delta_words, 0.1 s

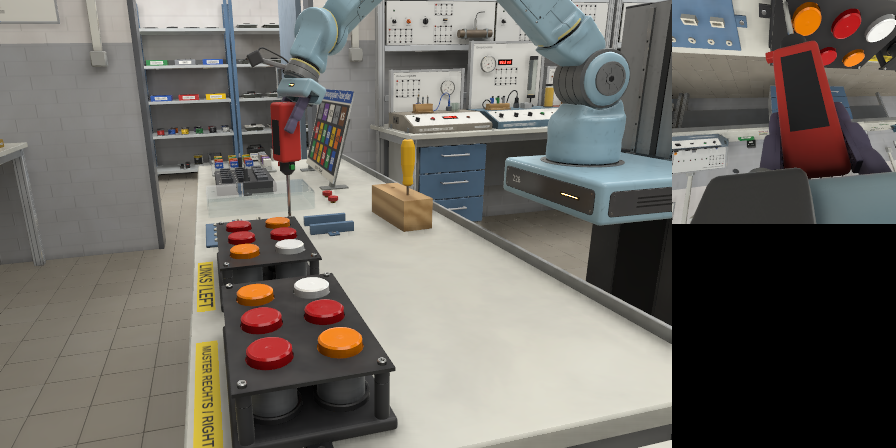R -111 83 965, -44 85 -28, 57 2 -82, 41. Base. Camera 335, -1 28 96, 100 3 0

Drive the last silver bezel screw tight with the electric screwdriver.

R down 9 cw 1 close 10 B500500500
